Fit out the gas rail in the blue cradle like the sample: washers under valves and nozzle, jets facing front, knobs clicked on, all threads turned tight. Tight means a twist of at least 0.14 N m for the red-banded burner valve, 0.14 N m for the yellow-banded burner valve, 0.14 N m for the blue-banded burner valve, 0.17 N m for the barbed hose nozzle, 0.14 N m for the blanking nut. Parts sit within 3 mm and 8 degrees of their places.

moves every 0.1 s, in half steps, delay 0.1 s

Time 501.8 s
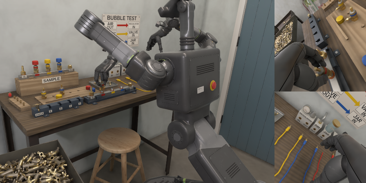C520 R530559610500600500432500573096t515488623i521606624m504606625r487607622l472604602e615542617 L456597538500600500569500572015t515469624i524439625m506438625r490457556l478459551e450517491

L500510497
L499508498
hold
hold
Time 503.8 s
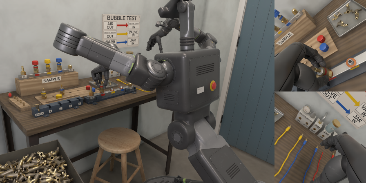C520 R529559610500600500432500573096t515488623i521606624m504606625r487607622l472604602e614542618 L456599539500600500572500431020t515472624i524438625m506437625r490457556l478459551e440528453

Lt500512499i500488500m500488500r500501502l501502503
Lt500511500i500489501m500489501r500502506l501502505
Lt500506500i500492500m500493500r500501504
Lr500503504
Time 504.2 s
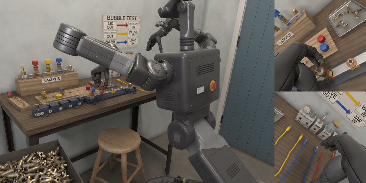C520 R529559610500600500432500573096t515488623i521606624m504606625r487607622l472604602e614542618 L456599539500600500572500431042t515483624i524426626m506425625r490459560l479461555e440528453

Lm500499500r500502503l500500502
L502500499t500501500i499498500m500498500r500501503
L498508501t500507500i499493500m500493500l500500502
L492516503t500509500i500491500m500491500l500500502
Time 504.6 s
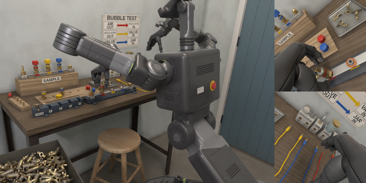C520 R529559610500600500432500573096t515488623i521606624m504606625r487607622l472604602e614542617 L456599539500600500572500431045t515484624i524423625m506423625r490461564l479461557e439528453

L482514499t500507500r500499502e491524492
L470504493l500500502e491532474
L456498495e493530470
L448498507e496516481
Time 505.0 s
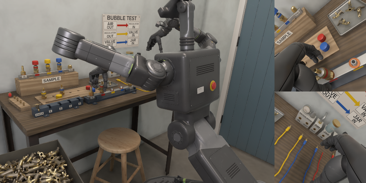C520 R529559610500600500432500573096t515488623i521606624m504606625r487607622l472604602e615542617 L451601538500600500572500431061t515491624i524415625m506415625r490460566l478461559e438533450

L451500529
L465498546
L492498556
L517498552t500498500
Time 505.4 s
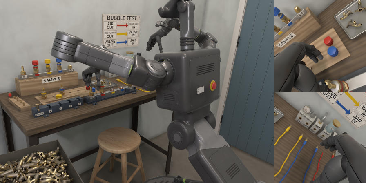C520 R529559610500600500432500573096t515488623i521606624m504606625r487607622l472604602e615542617 L442601545500600500572500431063t515493624i524415625m506415625r490460566l478461560e437533456

L541498535500500500500e503482555
L554496515t501498500
L554496489
L547500470t502500500
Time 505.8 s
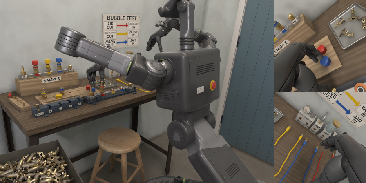C520 R529559610500600500431500573096t515488623i521606624m504606625r487607622l472604602e615542617 L450601551500600500572500431060t514490624i524415625m506415625r490460566l478461560e438530464

L527500452
L505498444
L479498448t500503500e501512437
L460500460e502514439
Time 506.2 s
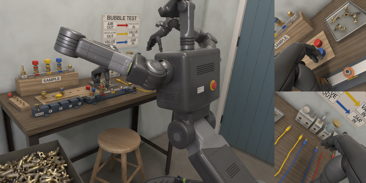C520 R530559610500600500432500573096t515488623i521606624m504606625r487607622l472604602e615542617 L454601542500600500572500431060t517490624i524415625m506415625r490460566l478461560e438532454

L449500485e501512462
L447500509
L458498534t498500500
L476498548t498499501
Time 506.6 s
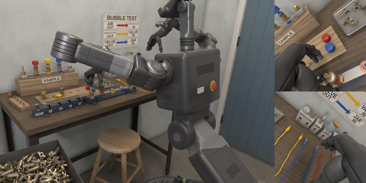C520 R529559610500600500432500573096t515488623i521606624m504606625r487607622l472604602e614542618 L444602541501600500572499431064t516494624i524415625m506415625r490460566l478461560e438534451

L502496553t498498501
L527496550t499497501
L547498530t501496500e505482554
L556498508
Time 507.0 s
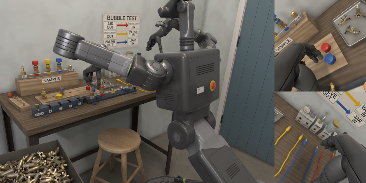C520 R529559610500600500432500573096t515488623i521606624m504606625r487607622l472604602e614542617 L446602551500600499572499431063t512492625i524415625m506415625r490460566l478461560e437531462

L553498481t503499500
L543498461
L519500448t503502500
L495500444
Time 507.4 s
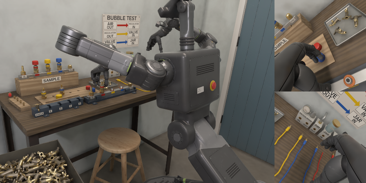C520 R530559610500600500432500573096t515488623i521606624m504606625r487607622l472604602e615542617 L455602547500600500572500431059t515489625i524415625m506415625r490460566l478461560e438531460

L471500451t500503499e501514437
L455498469e502512446
L446498495t498502499e500510470
L450500517t497501500e498506501
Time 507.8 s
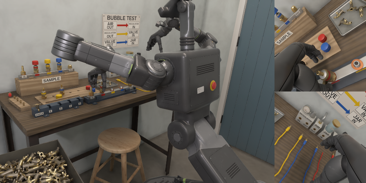C520 R530559610500600500432500573096t515488623i521606624m504606625r487607622l472604602e615542617 L449602539500600500572500431063t517493624i524415625m506415625r490460566l478461560e438534450

L464498539e496498528
L484498552t498498500e498490554
L512498553t499497500e499486563
L535498544t500496500e503484560
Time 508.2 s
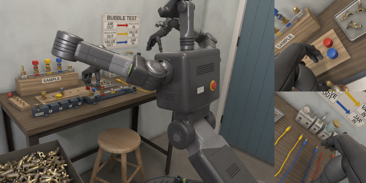C520 R529559610500600500432500573096t515488623i521606624m504606625r487607622l472604602e614542617 L443602547500600499572499431065t513494624i524415625m506415625r490460566l478461560e437532458

L551498522
L556498498t503498500
L550496473
L534498455t503500501
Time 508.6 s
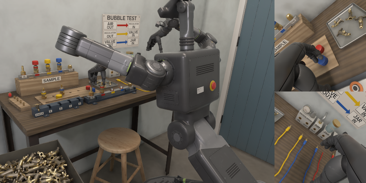C520 R529559610500600500432500573096t515488623i521606624m504606625r487607622l472604602e614542617 L452602550500600500572500431060t513489624i524415625m506415625r490460566l478461560e438530463

L509498446t502502501
L487500445t501503501
L465500459t500503500e500514440
L450500477t499503500e503508453
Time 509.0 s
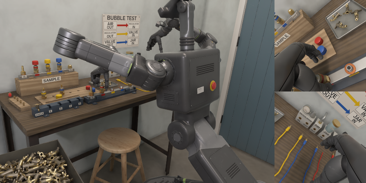C520 R530559610500600500432500573096t515488623i521606624m504606625r487607622l472604602e615542617 L453602540500600500572500431061t517491625i524415625m506415625r490460566l478461560e438533452

L448498504t498502499e500508483
L455500526e496504508
L472498546t497499499e496494538
L492498553t498497500e498486554
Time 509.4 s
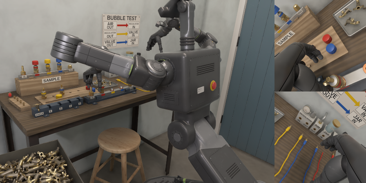C520 R529559610500600500432500573096t515488623i521606624m504606625r487607622l472604602e614542617 L443603542501600500572499431065t516495624i524415625m506415625r490460566l478461560e437533453

L520496550
L542498536t500497501
L554498512t501497500
L553498488t502498500
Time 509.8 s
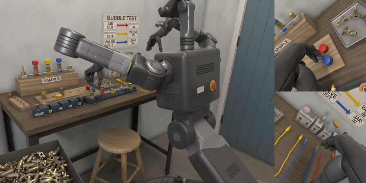C520 R529559610500600500432500573096t515488623i521606624m504606625r487607622l472604602e615542617 L448603551500600500572499431062t513491624i524415625m506415625r490460566l478461560e438531463

L542498466t503500500
L527498452e502498469
L511498457e501500464
L499500468t500503500e501502472
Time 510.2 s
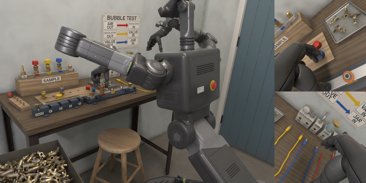C520 R530559610500600500432500573096t515488623i521606624m504606625r487607622l472604602e615542617 L455602545500600500572500431058t517488624i524415625m506415625r490460566l478461560e438531459

L492500479t498506500
L490500480
L491500482t493509500
L490500483t490510500
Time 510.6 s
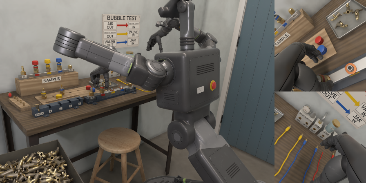C520 R530559610500600500432500573096t515488623i521606624m504606625r487607622l472604602e615542617 L454602542500600500573500431056t523486624i524415625m506415625r490460566l478461560e438531455

Lt487511499
Lt484512499
Lt482512499
Lt480512498
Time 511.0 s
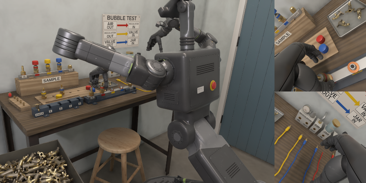C520 R530559610500600500432500573096t515488623i521606624m504606625r487607622l472604602e615542617 L453602541500600500573500432058t524488625i524415625m506415625r490460566l478461560e438532454

Lt479513498
Lt478513497
L501500492t477513497
L514498499t476513496
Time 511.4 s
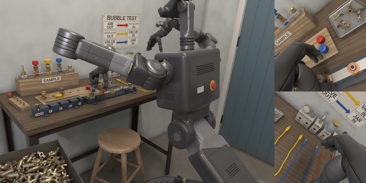C520 R530559610500600500432500573096t515488623i521606624m504606625r487607622l472604602e615542617 L453602541500600501573500432059t522489625i524415625m506415625r490460566l478461560e438532455

L520490503t475514495
L513474498497500500500
L501454494498494501500t483514495
L488438497500488500500t494504498
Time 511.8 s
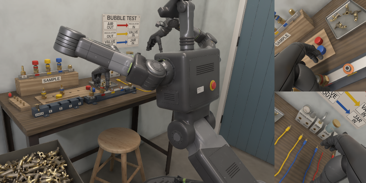C520 R529559610500600500431500573096t515488623i521606624m504606625r487607622l472604602e614542617 L456599542500600499574500433070t500500621i524415625m506415625r490460566l478461560e439529457

L473436500500476500500t513496503i500506500m500505500e513470498
L454446499500462500500t517487504i500512500m500511500e512472503
L437462499500450500500t514487503i500513500m500512500e510476513
L423480497500442500500t507487501i500505500m500507500e505486524
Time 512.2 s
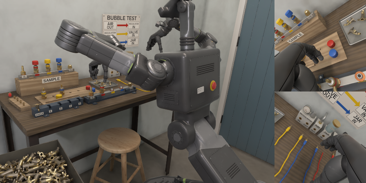C520 R529559610500600500432500573096t515488623i521606624m504606625r487607622l472604602e614542617 L449588542500600500586500449057t511495624i524423625m506422625r490460566l478461560e441523457

L416492498500438500500t503488500i500504500m500505500e503492530
L415500496498438501500t501489500e501496534
L415500496498438501500t500499500i500502500
L415498496500438503500t500495500i499505500m500505499r500500499l501500498
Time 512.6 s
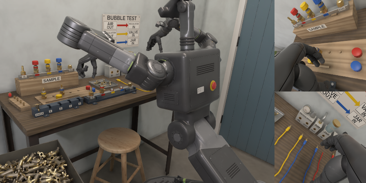C520 R529559610500600500432500573096t515488623i521606624m504606625r487607622l472604602e615542617 L432587542501600500600499490037t515481624i524429625m506428625r490460566l478461560e441522464

L415498496501438502500t500498500i500501500m500501500r500500501l501500500
L415498496500438500500t500496500i500501500m500502500r499500500
L418498497498440501500t501490498i500503499m500503499r500500498l500500498e503506555
L423500497498442501500t500499500i500499500m500498500r499500500l499500500e504510559
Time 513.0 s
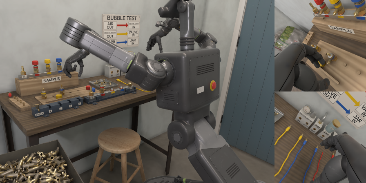C520 R529559610500600500432500573096t515488623i521606624m504606625r487607622l472604602e615542617 L414587541501600500594499534032t515478624i524431625m506431625r490460566l479461560e441524473

L434508499500450503500r500500501l500500501e502518553
L450530497501460502500m500497501l500500501e498526544
L470542497501472502500
L486540498501482502500
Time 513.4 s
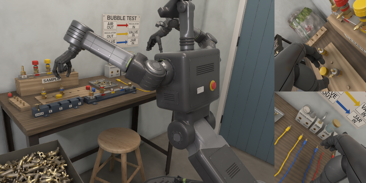C520 R529559610500600500432500573096t515488623i521606624m504606625r487607622l472604602e615542617 L402591541501600500578500563032t515477624i524430625m506429625r490460566l478461560e441528482

L496532498
L499514498500498500500
hold
hold
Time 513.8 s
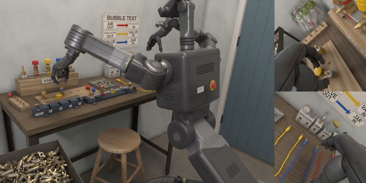C520 R529559610500600500432500573096t515488623i521606624m504606625r487607622l472604602e615542617 L400596541501600500574500567033t515477624i524430625m506429625r490460566l478461559e440531484

hold
L503510498501504502500
L503524498500508503500
L502532496
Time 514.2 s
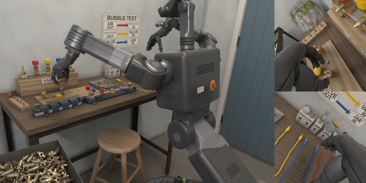C520 R529559610500600500432500573096t515488623i521606624m504606625r487607622l472604602e615542617 L400599541500600500576500565033t515477624i524430625m506429625r490460566l478461559e440532483

L502532499
L502530499
L502524499
L502518499
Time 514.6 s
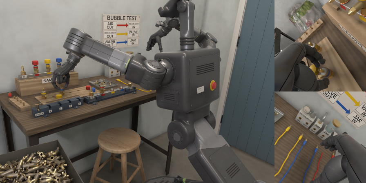C520 R529559610500600500432500573096t515488623i521606624m504606625r487607622l472604602e615542617 L401605541499600500576501565033t515477624i524430625m506429625r490460566l478461559e439535484

L500512497
L500506497
hold
hold
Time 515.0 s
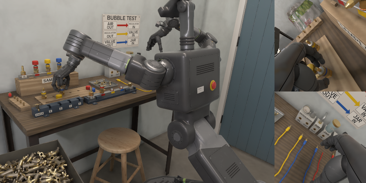C520 R529559610500600500432500573096t515488623i521606624m504606625r487607622l472604602e615542617 L400607541499600500576501565033t515477624i524430625m506429625r490460566l478461559e439536484

Lt500497500i500502500m500503500
Lt500495500i500504500m500505500
Lt500495500i500504500m500505500
Lt500496500i500504500m500505500
Lt500496500i500504500m500505500
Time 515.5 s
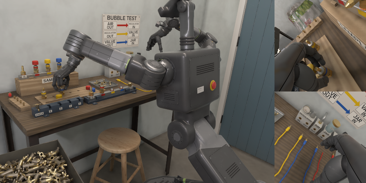C520 R529559610500600500432500573096t515488623i521606624m504606625r487607622l472604602e615542617 L400607541499600500576501565023t515472624i524434625m506435625r490460566l478461559e439536484

Lt500496500i500504500m500505500
Lt500496500i500504500m500505500
Lt500501500i500505500m500501500
Lt500497499i500501500m500502499
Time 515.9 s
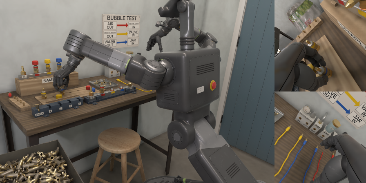C520 R529559610500600500432500573096t515488623i521606624m504606625r487607622l472604602e615542617 L400607541499600500576501565018t515471625i524438626m506438626r490460566l478461559e439536484

Lt501490497i499503498m500505497r500500498l501500498
Lt502483495i499505498m500507497r500500497
Lt501487497i499504499m500505498l501499497
Li499505499m500505498r500500497
